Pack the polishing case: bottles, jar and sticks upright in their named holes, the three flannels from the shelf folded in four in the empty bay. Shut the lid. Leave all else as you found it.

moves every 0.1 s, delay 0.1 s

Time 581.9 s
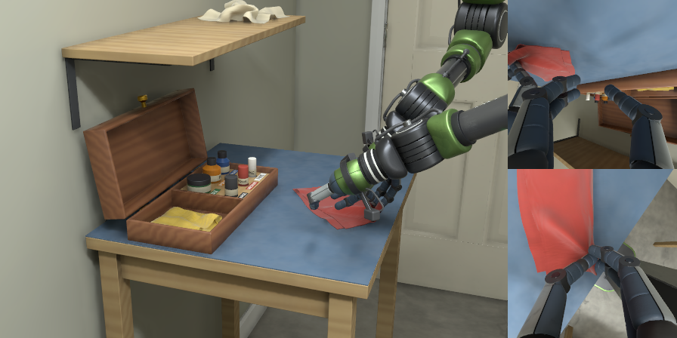C519 R559625565502592538594485532000t500499645i512503647m488508648e623541615 L531616539466567566411500455035t500527645i512475647m488475647e620527468

R495484499497503501500
R495484499497503501500
R494484499497503501500
R494484499497503501500
R493484499497503501500
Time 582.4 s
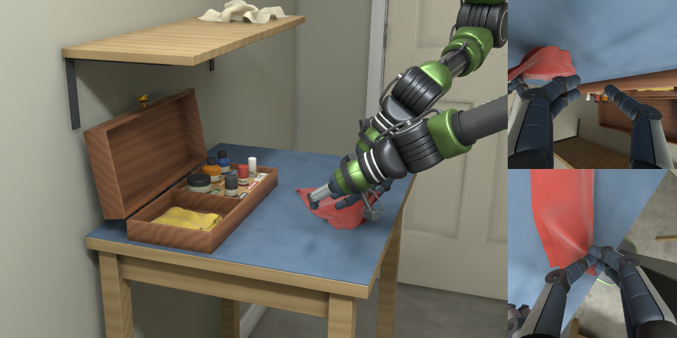C519 R557618565502594534595488528000t500499645i512503647m488508648e624541616 L531616539466567566411500455035t500527645i512475647m488475647e620527468

R493484498497503500500
R493485498497504500500
R492485498497504501500
R492485499497504501500
R492485499497504501500
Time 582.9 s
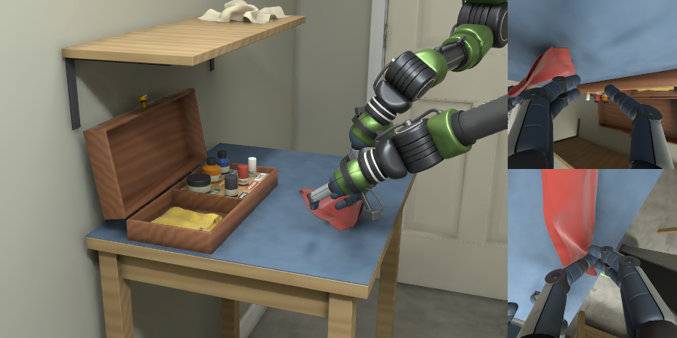C519 R553611564503596529597490523000t500499645i512503647m488508648e625541615 L531616539466567566411500455035t500527645i512475647m488475647e620527468

R492485499496503501500
R492485498496503501500
R493486498496503501500
R493487499497504501500
R494488499498503501500
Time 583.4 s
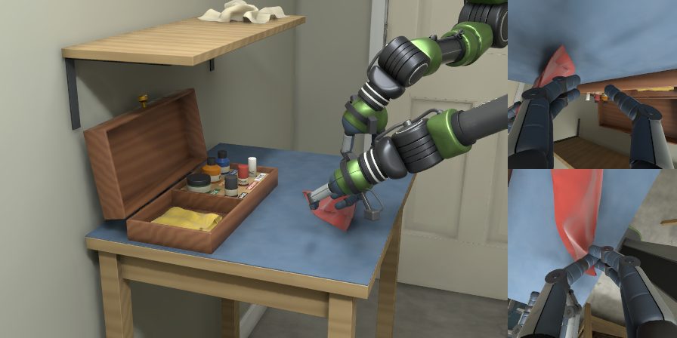C519 R550605563503597523598493519000t500499645i512503647m488508648e625541615 L531616539466567566411500455035t500527645i512475647m488475647e620527468

R495490499498503501500
R497493499
hold
hold
hold
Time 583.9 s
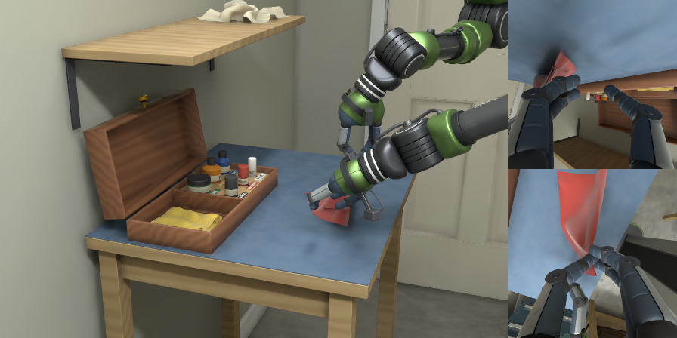C519 R549602562503598522598494517000t500499645i512503647m488508648e625541614 L531616539466567566411500455035t500527645i512475647m488475647e620527468

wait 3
R502503501500499499500
R504507501501498499500
R507511502502497499500
R509513502503496499500
R510515502503496499500
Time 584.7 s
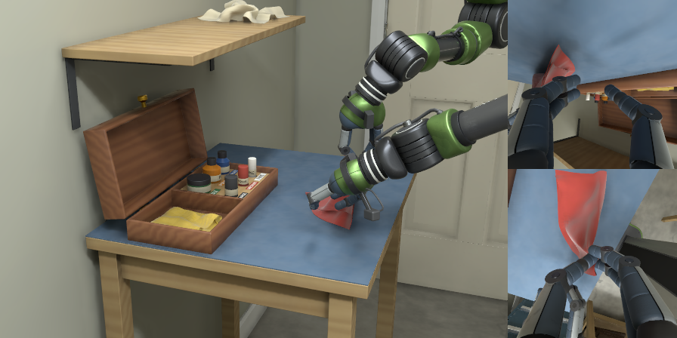C519 R550605563503597523598492519000t500499645i512503647m488508648e625541615 L531616539466567566411500455035t500527645i512475647m488475647e620527468

R510516502503496499500
R510516502503496499500
R509516503504496499500
R509515503504496499500
R510516502504496499500
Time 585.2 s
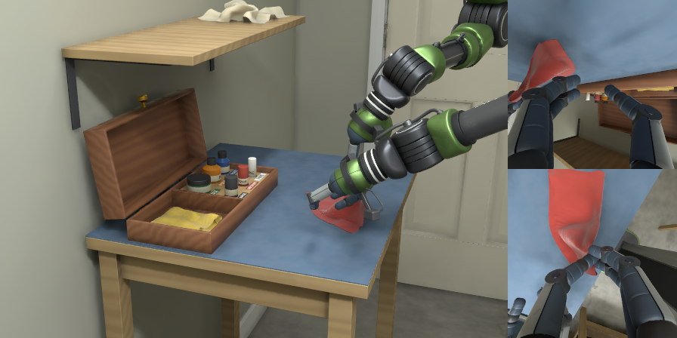C519 R554612564503596529596490524000t500499645i512503647m488508648e625540616 L531616539466567566411500455035t500527645i512475647m488475647e620527468

R510516502504496499500
R510516503504496499500
R510515503503497500500
R510515503503497500500
R510516503503497500500
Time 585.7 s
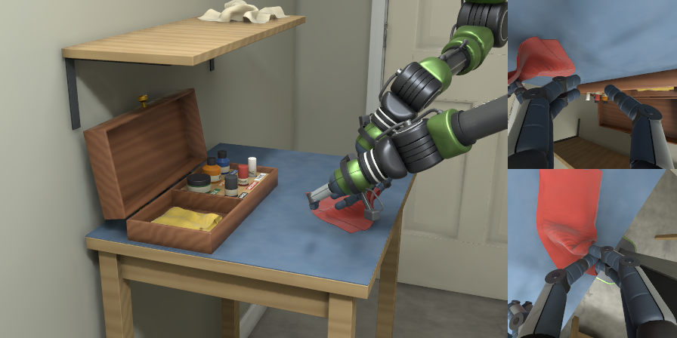C519 R558619565502594534595487529000t500499645i512503647m488508648e625540617 L531616539466567566411500455035t500527645i512475647m488475647e620527468

R510516503504497500500
R509516503503497499500
R509516503503497499500
R508515503
R507514503501499500500
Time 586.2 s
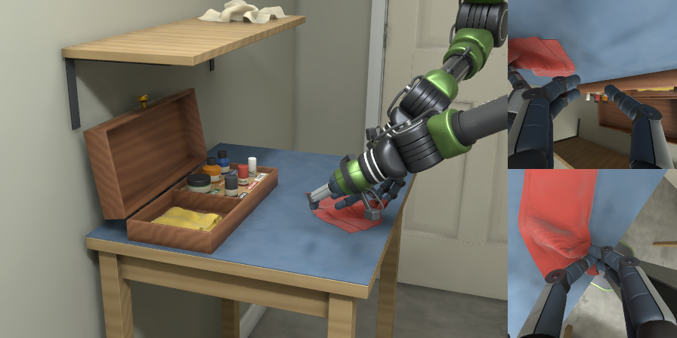C519 R562626566501592539593485533000t500499645i512503647m488508648e623541617 L531616539466567566411500455035t500527645i512475647m488475647e620527468

R506511502
R505509502
hold
hold
hold
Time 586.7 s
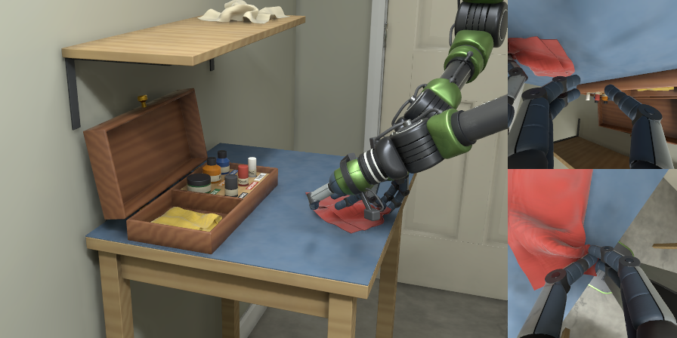C519 R564630567501592539593485533000t500499645i512503647m488508648e623541617 L531616539466567566411500455035t500527645i512475647m488475647e620527468

hold
R501500498
R502500495
R502500491
R503500489
R503500487
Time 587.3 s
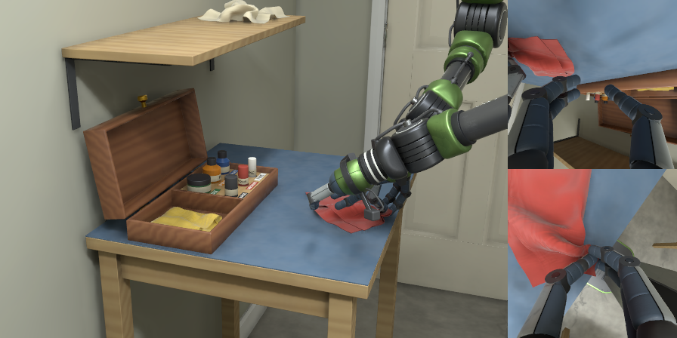C519 R565630565501592539593485533000t500499645i512503647m488508648e622541615 L531616539466567566411500455035t500527645i512475647m488475647e620527468

R503500487
R502500487
R501501487
R500501488
R500501489
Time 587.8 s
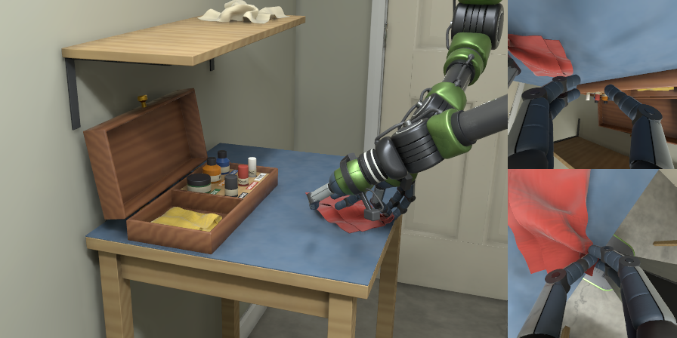C519 R566630559501592540593485533000t500499645i512503647m488508648e619541612 L531616539466567566411500455035t500527645i512475647m488475647e620527468

R500500491
R500500494
R500500496
hold
hold
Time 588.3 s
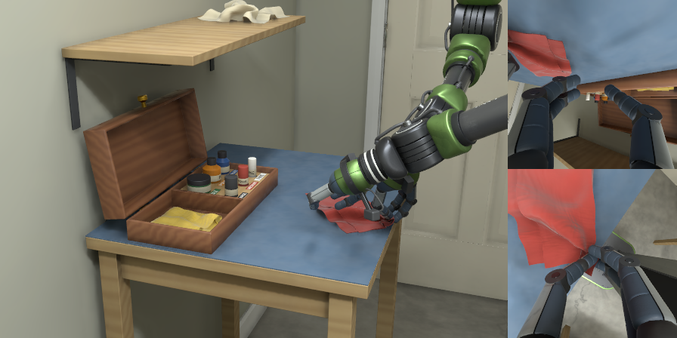C519 R566630556501592540593485533000t500499645i512503647m488508648e618542610 L531616539466567566411500455035t500527645i512475647m488475647e620527468

hold
R502500501 L499500498
R504500502 L498500495
R507500504 L497499491
R508500505 L497499489
R509500505 L496498488
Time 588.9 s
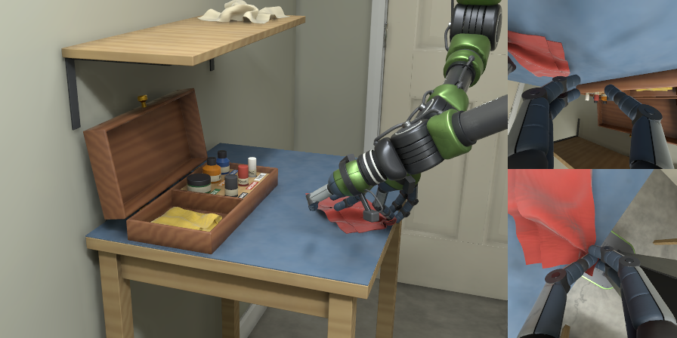C519 R567631557501592539593485533000t500499645i512503647m488508648e618541611 L530616537466567566411500455035t500527645i512475647m488475647e624527474

R508500504 L496499489
R507500503 L497499490
R505500503 L498499492
L498499495
hold
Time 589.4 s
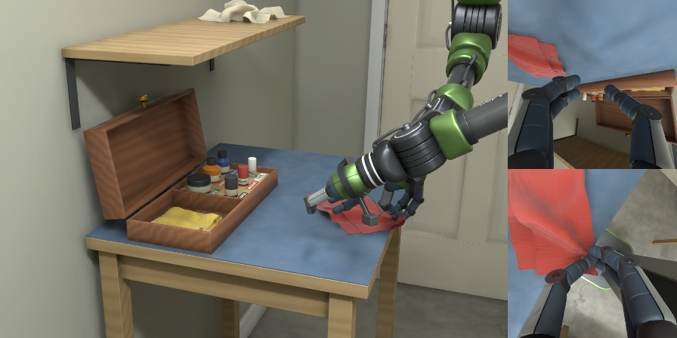C519 R570631558501592539593485533000t500499645i512503647m488508648e619541613 L529616532466567566411500455035t500527645i512475647m488475647e630527485

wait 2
Rt500512493i500490495
Rt500504496i500497497m500493496
Rt500489499i500510499m500505498
Rt500480501i500518500m500514499
Rt500479502m500515500
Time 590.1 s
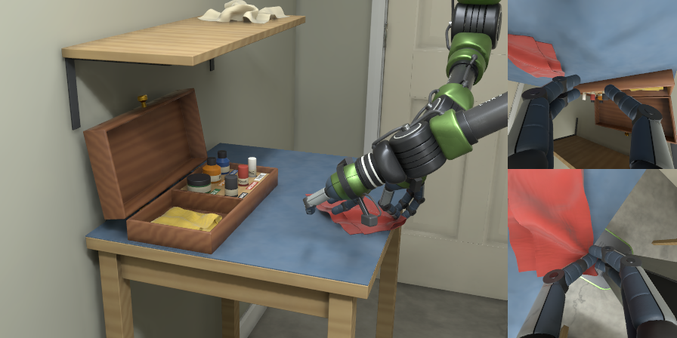C519 R570631558501592539593485533000t500494644i512507646m488510646e619541613 L528616532466567566411500455035t500527645i512475647m488475647e630527486

Rt500486501i500512501
Rt500494500m500504500
Rm500501500
hold
hold
R500495500499500499500 L499499498
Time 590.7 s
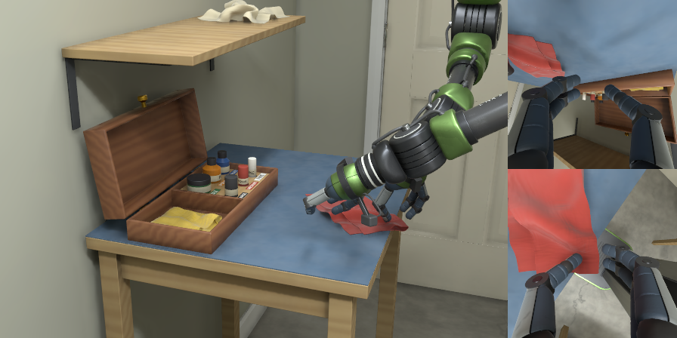C519 R570631558501592539593485533029t500476646i512522647m488522647e619541613 L528616532466567566411500455035t500527645i512475647m488475647e630527486

R499489500498500499500 L499499495
R496484500496501497500 L498499492
R493482500495501496500 L498499492
R487486499493502494500 L498500494
R483491497493502493500
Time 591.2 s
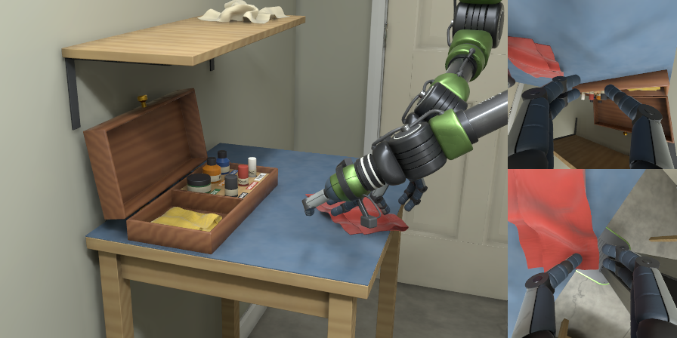C519 R568625558506594534593482533029t500476646i512522647m488522647e621541615 L528616529466567566411500455035t500527645i512475647m488475647e631527494

R486496497
hold
hold
R500500500
hold
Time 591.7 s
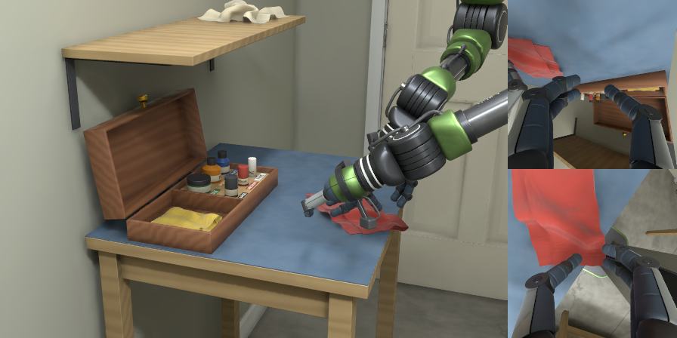C519 R564624557511595530592479533029t500476646i512522647m488522647e622541614 L527616529466567566411500455035t500527645i512475647m488475647e631527495

hold
R498501500499500499500 L499499499500498500500
R495502498498500498500 L498498497500495501500
R492503497497501496500 L498498495499492501500
R489504497497501496500 L499498493499491500500
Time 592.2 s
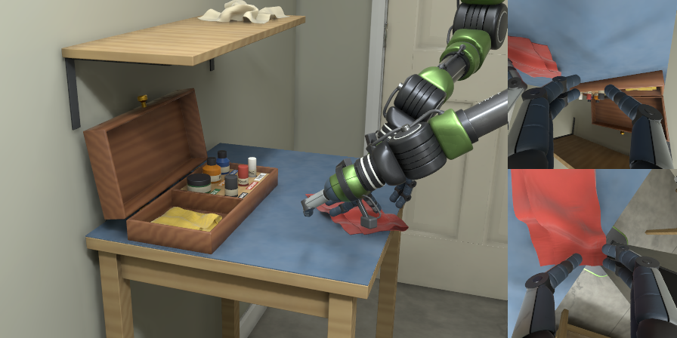C519 R563625557513595528592478533029t500476646i512522647m488522647e621541612 L527615528463567564413499451035t500527645i512475647m488475647e631527492

R489505497497501495500 L500498491499490500500
R488505496496501496500 L501499489499489499500
R489507497496501496500 L502500489498488499500
R490508498497501497500 L503500488498488498500
R493509498498500497500 L504501487498489498500
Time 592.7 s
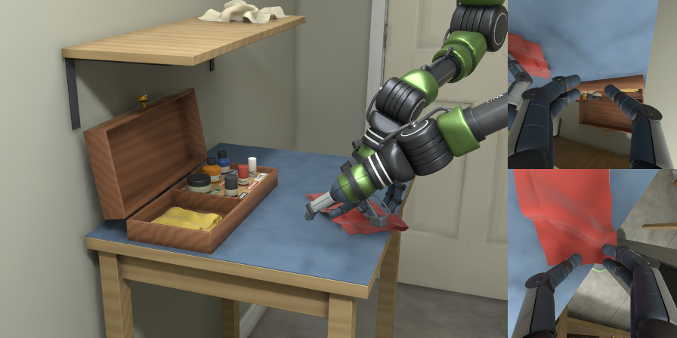C519 R558627555520595523591473532029t500476646i512522647m488522647e619542608 L527615524454569556422499437035t500527645i512475647m488475647e631525481

R495509499 L505502487498489498500
R498509500499500499500 L506502488498491498500
R499507500 L506502489498492498500
R500504500 L504501492498495498500
L502501497
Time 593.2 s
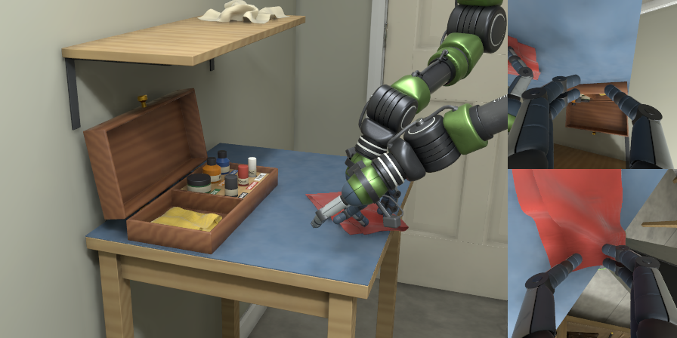C519 R557631555521595522590472533029t500476646i512522647m488522647e617542606 L529616518449571548431500428035t500527645i512475647m488475647e630523472

hold
hold
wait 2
R501501500
hold
R501501501
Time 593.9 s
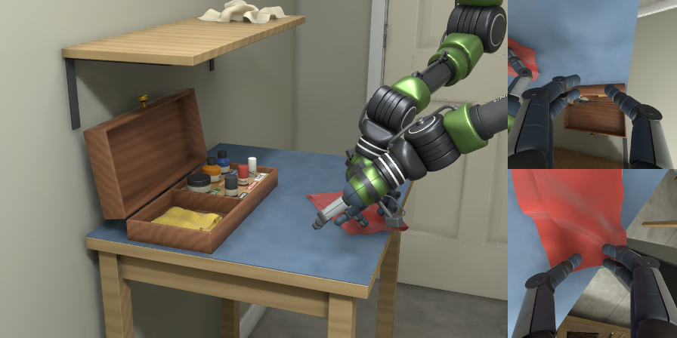C519 R557631555521595522590472533029t500476646i512522647m488522647e617542606 L529616518449572547432500427035t500527645i512475647m488475647e629523472

R500501501
hold
R500501501
hold
hold
hold
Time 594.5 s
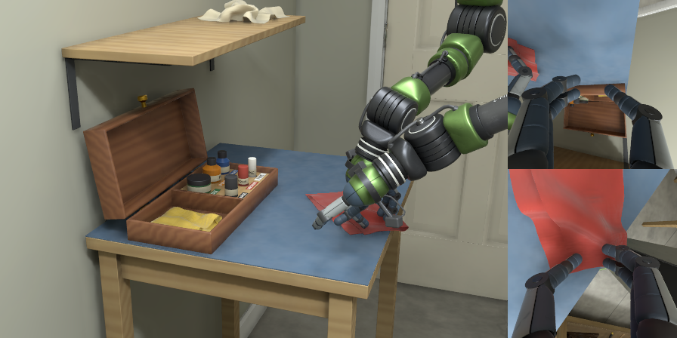C519 R557632555521595522590472533029t500476646i512522647m488522647e617542606 L529616518449572547431500427035t500527645i512475647m488475647e629523472

R500501500
R498501499
R495501498
R492501497
R490501497
R489502496
R488502496
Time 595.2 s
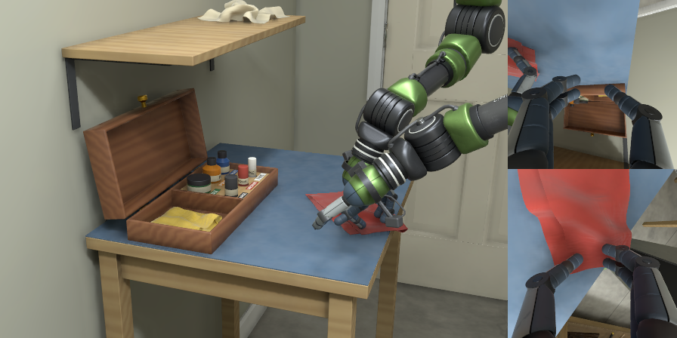C519 R554632554521595522590472533027t500478645i512522647m488522647e615542604 L529616518449572547431500427035t500527645i512475647m488475647e629523472

R489503496
R489502496t500496501
R488502496
R488503496t500493502
R488503496t500492502
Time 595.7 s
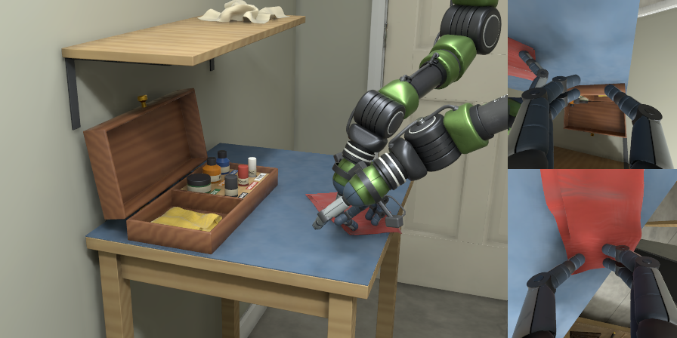C519 R549632552521595522590472533025t500481644i512522647m488522647e611542600 L529616518449572547431500427035t500527645i512475647m488475647e629523472

R489503496
R490503496t500490503
R492503497t500489503
R494502498t500487504
R496502499t500487503
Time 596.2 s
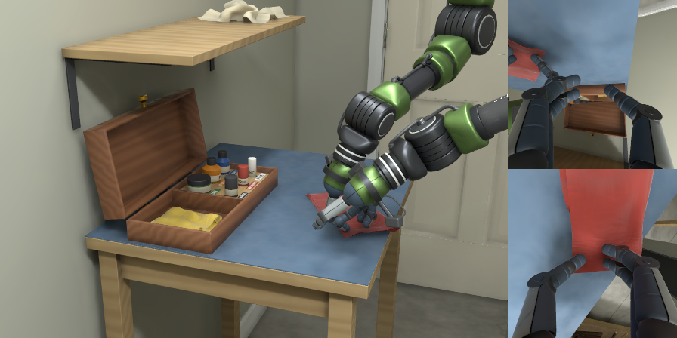C519 R545633550521595522590472533024t500482644i512522647m488522647e608541597 L529616518449572547431500427035t500527645i512475647m488475647e629523472

Rt500485504
Rt500485503
Rt500484503
Rt500483503
Rt500482503
Rt500482503
R498503500t500481503
R496502499501500500500
R494502498t500481503
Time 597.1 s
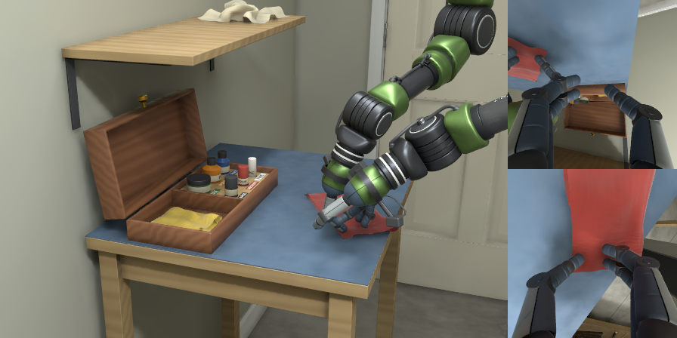C519 R545632550521595522590473533026t500479645i512522647m488522647e607541597 L530616518449572547431500427035t500527645i512475647m488475647e629523472

R492502497t500481503
R492501498
R494498498
R497494500t500483503
R500490501
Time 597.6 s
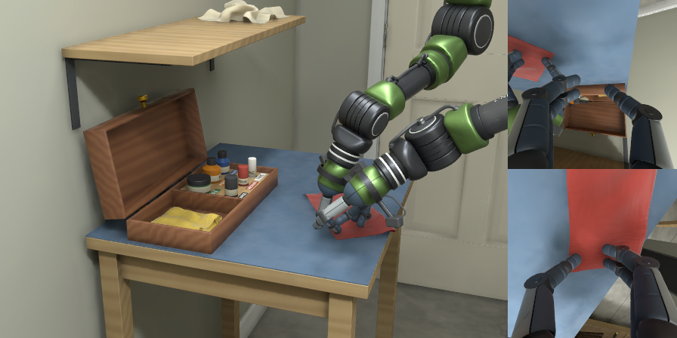C519 R542631549521595523590472533034t500471646i512522647m488522647e606541596 L529616518449572547431500427035t500527645i512475647m488475647e629523472

R506486503501500501500t500492501
R515485504503499503500t500505500
R524487506504499505500t500513498
R530492508506498506500t500514498
R532496509507498507500
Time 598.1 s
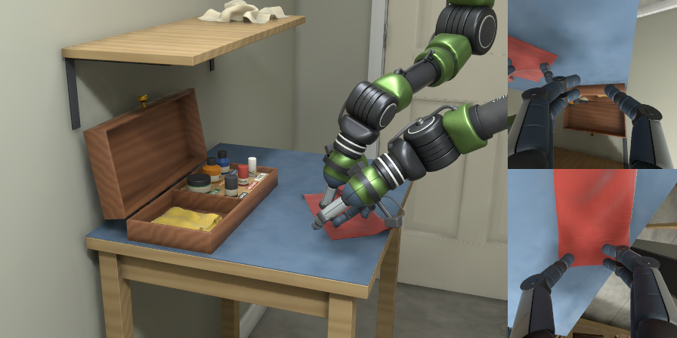C519 R547626550517595526591475533036t500469647i512522647m488522647e612542601 L529616518450572548431500427035t500527645i512475647m488475647e629523472

R531498508507498507500t500505499
R531499508507498507500
R531500508507498507500
R528503508507498507500
R523509507505499505500
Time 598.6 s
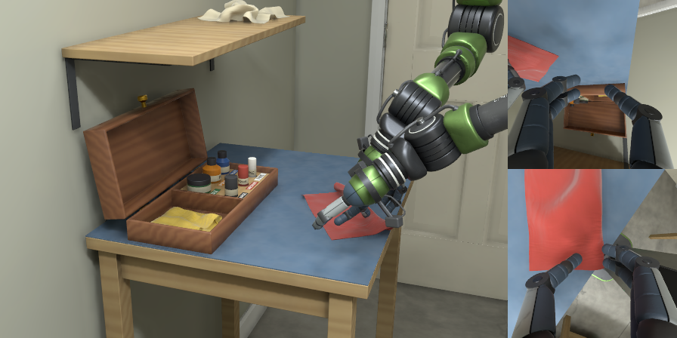C519 R560625554505593536593482533029t500476646i512522647m488522647e618542609 L529616518449572548431500427035t500527645i512475647m488475647e629523472

R517514505504499504500
R510515503
R504513501
hold
hold
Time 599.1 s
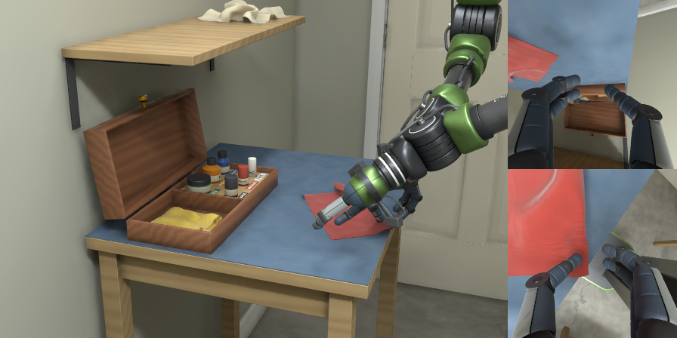C519 R566631556500591541593485534029t500476646i512522647m488522647e617542609 L529616518449572547431500427035t500527645i512475647m488475647e629523472

hold
hold
R498498500
R495498499
R493499498
R493503499
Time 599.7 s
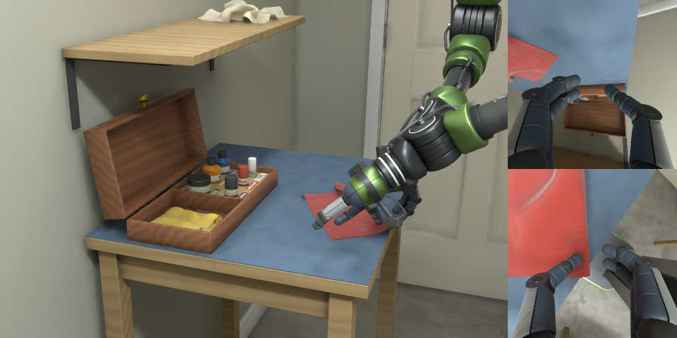C519 R565631555501591541593485534029t500476646i512522647m488522647e617542608 L529616518449572547431500427035t500527645i512475647m488475647e629523472

R495505499
R497506500
R499504500
hold
hold
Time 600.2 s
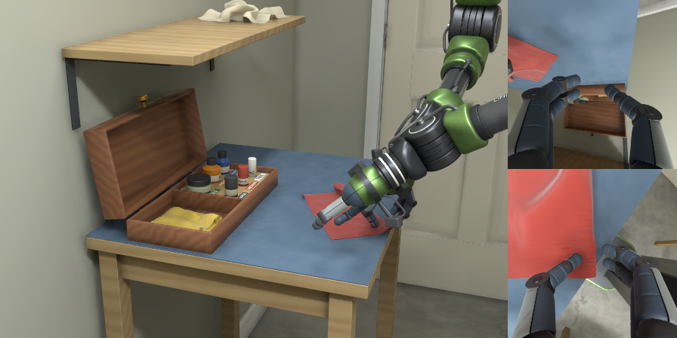C519 R563632555500591541593485534028t500477646i512522647m488522647e616542607 L529616518449572547431500427035t500527645i512475647m488475647e629523472

hold
R500501501
hold
hold
R501502501t500499500
hold
R501501501
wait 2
R500501500500500499500t500504500i500494500m500495500
R498501500
R497501500t500505500i500494500m500495500
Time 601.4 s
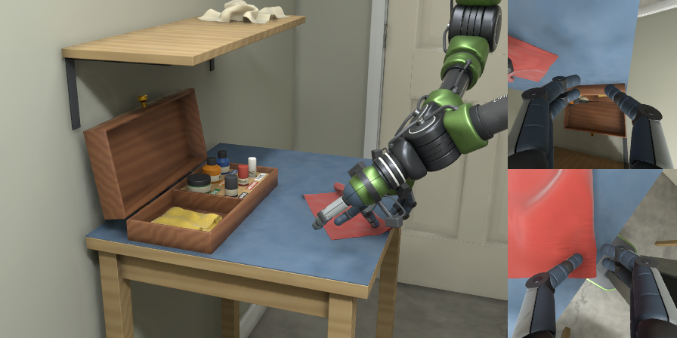C519 R563633555501591540593485534023t500479645i512519647m488519647e616542607 L529616518449572547431500427035t500527645i512475647m488475647e629523472

R496502500499500499500t500505500i500494500m500495500
R496502499t500504500i500494500m500495500
R496501499t500504501i500494500m500495500
R496501499t500504501i500494500m500495500
R496502500t500504501i500494500m500495500
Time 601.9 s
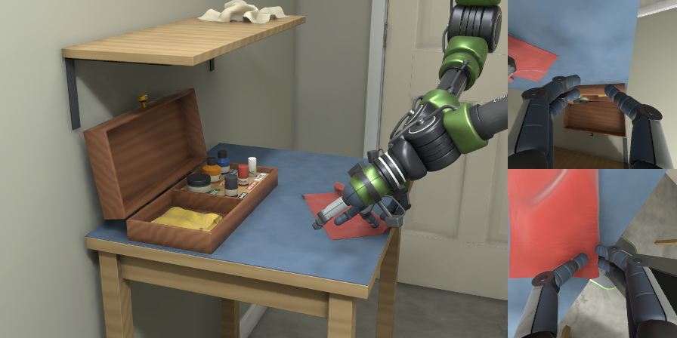C519 R561633554501592540593484534009t500486646i512511647m488513647e616542605 L529616518449572547431500427035t500527645i512475647m488475647e629523472

R497502500t500505500i500493499m500494500
R498501500t500505500i500493499m500494500
Rt500506500i500494499m500493499
R499501500t500506500i500495500m500492499
R499500500t500506500m500491499
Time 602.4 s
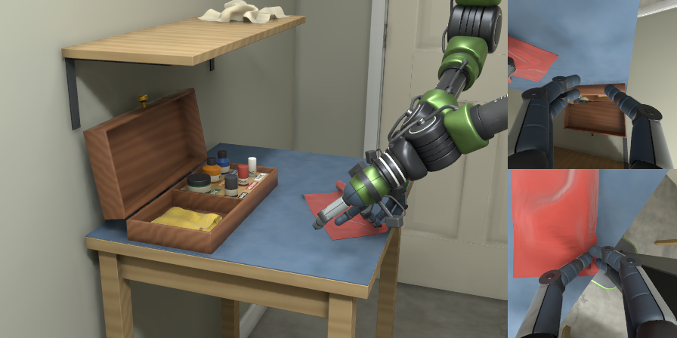C519 R560633554502592540593484534000t500493646i512503647m488511648e615542605 L529616518449572547431500427035t500527645i512475647m488475647e629523472

Rt500506499i500497500
Rm500489498
Rt500513493i500489495m500485493
Rt500523486i500481490m500477488
Rt500529481i500476486m500472484
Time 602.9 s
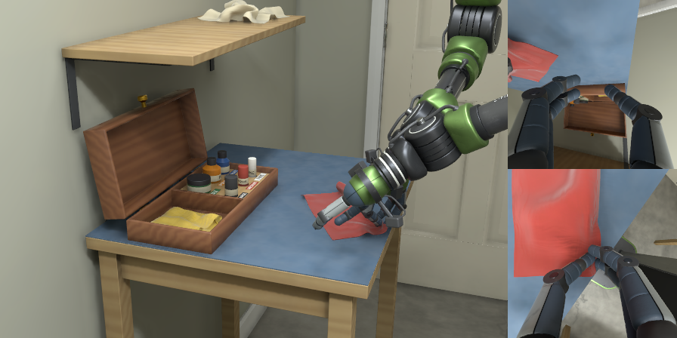C519 R560632554502592540593484534000t500497645i512501647m488509649e615542605 L529616518449572547431500427035t500527645i512475647m488475647e629523472

hold
Rt500526483
hold
hold
hold
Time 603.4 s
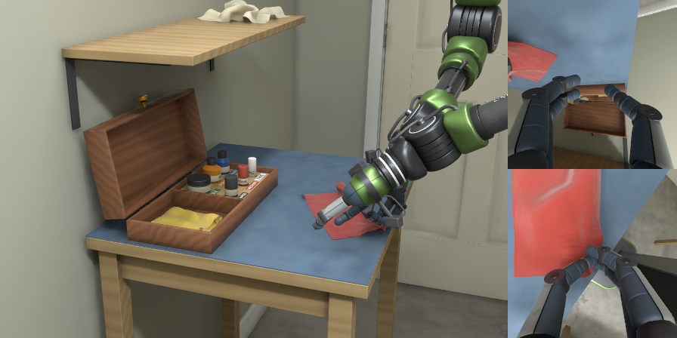C519 R560633554502592540593484534000t500500644i512499646m488508648e615542605 L529616518449572547431500427035t500527645i512475647m488475647e629523472

hold
R499499500501500501500
R499498500
R499496500
R500494500500500501500t500519488i500484491m500478489
R500493500t500514492i500489494m500483492
R500492501t500511495i500491496m500485494
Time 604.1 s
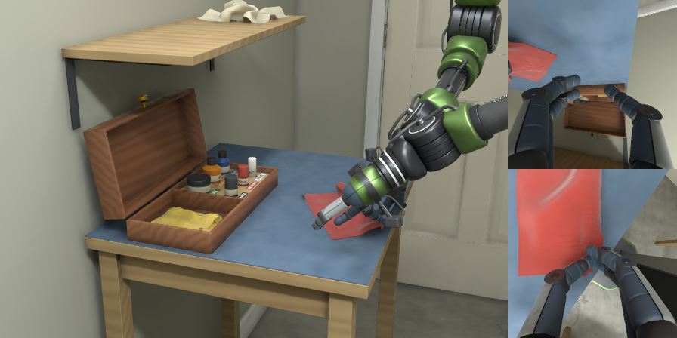C519 R560631554501591540593485534000t500500644i512499646m488507648e616542605 L529616518449572548431500427035t500527645i512475647m488475647e629523472

R500491501i500491495
R500491501
R501494501m500486493
hold
hold
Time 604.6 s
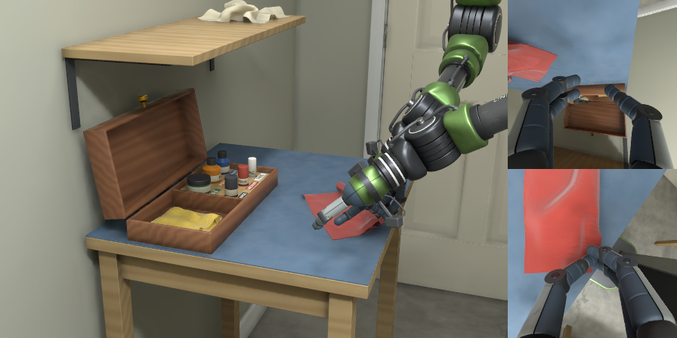C519 R560628554500591540593485534000t500499645i512500647m488507649e616542606 L529616518449572547431500427035t500527645i512475647m488475647e629523472

R500499500
hold
hold
hold
R499497500
R498494501499501500500
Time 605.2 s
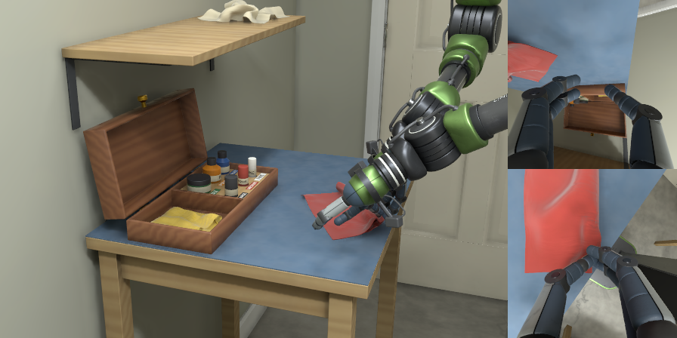C519 R560628554500591540593485534000t500499645i512500647m488507649e616542606 L529616518449572547431500427035t500527645i512475647m488475647e629523472

R497490501498502500500
R496487502498502500500
R495485502498502501500
R494484502498502501500
R494485503498503501500
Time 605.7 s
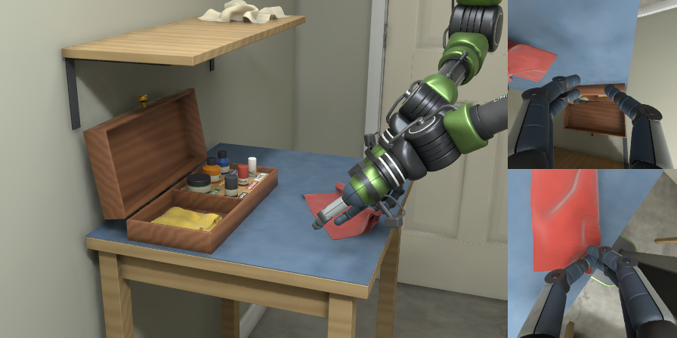C519 R558623554501592538594486532000t500499645i512500647m488507649e618542608 L529616518449572548431500427035t500527645i512475647m488475647e629523472

R494485503498503500500
R494485502498503500500
R494485502497503501500
R493485503497503501500
R493486503497503501500
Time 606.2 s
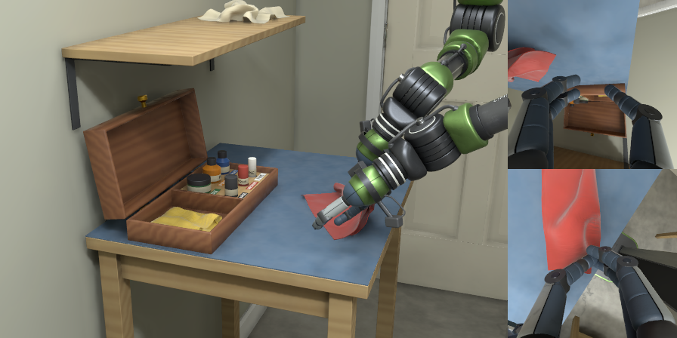C519 R555616555502594534595488528000t500499645i512500647m488507649e619542610 L529616518449572548431500427035t500527645i512475647m488475647e629523472

R493486503497503501500
R493486503497503501500
R492486503497503501500
R492486503497503501500
R492486503497503501500
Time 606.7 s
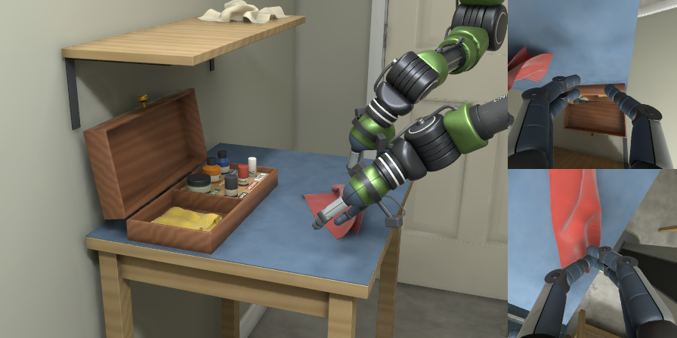C519 R552610556502595530597490524000t500499645i512500647m488507649e620541611 L529616518449572547431500427035t500527645i512475647m488475647e629523472

R493486504497503501500
R492485504497504501500
R492486503497504501500
R493487502497503500500
R494488502497503500500
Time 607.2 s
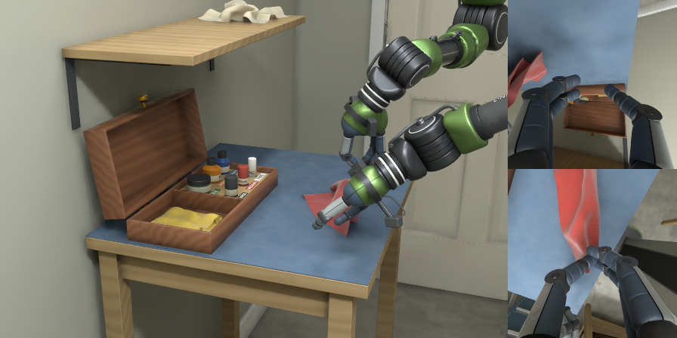C519 R549604557503597525598492519000t500499645i512500647m488507648e621541611 L529616518449572547431500427035t500527645i512475647m488475647e629523472

R495490502
R496492502498502501500
R497495502
hold
hold
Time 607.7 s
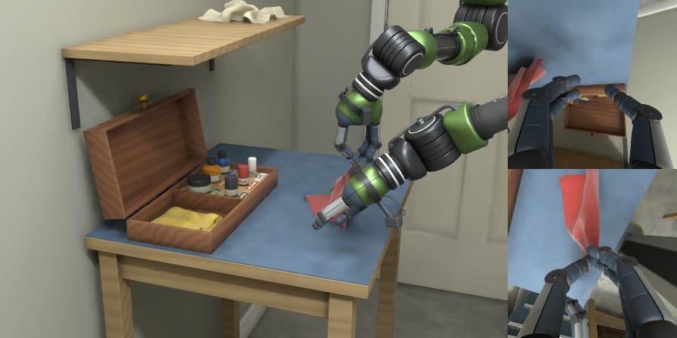C519 R546601558503598522598493517000t500499645i512500647m488507648e622541611 L529616518449572547431500427035t500527645i512475647m488475647e629523472

hold
hold
hold
hold
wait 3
L503499504500502500500
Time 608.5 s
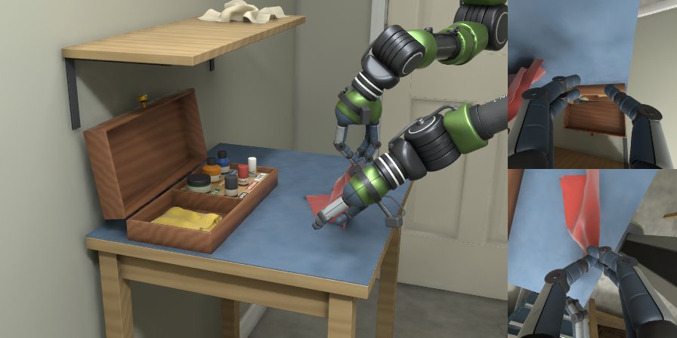C519 R546601558503598522598494517000t500499645i512500647m488507648e622541611 L529616518449572547431500427035t500527645i512475647m488475647e629523472

L506499508500504500500
L510499513501507501500
L512500516501509501500
L514500517501510501500
L515500518501511501500
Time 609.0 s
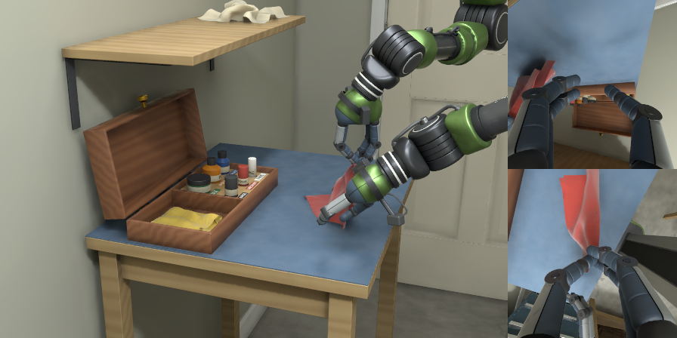C519 R546601558503598522598494517000t500499645i512500647m488507648e622541611 L533616524454571553425500434035t500527645i512475647m488475647e623523461

L516500517501511501500
L516500517502512501500
L516500516502512501500
L515500514502512501500
L514500513502511501500
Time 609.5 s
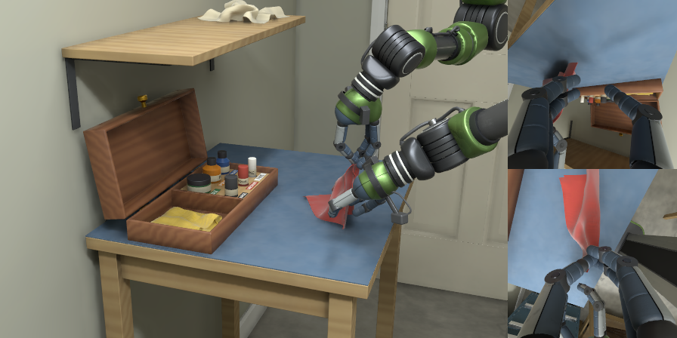C519 R546601558503598522598493517000t500499645i512500647m488507648e622541611 L540616531463569562414500449035t500527645i512475647m488475647e613522451

L513500511502510501500
L511500510502509501500
L509500508501507501500
hold
hold
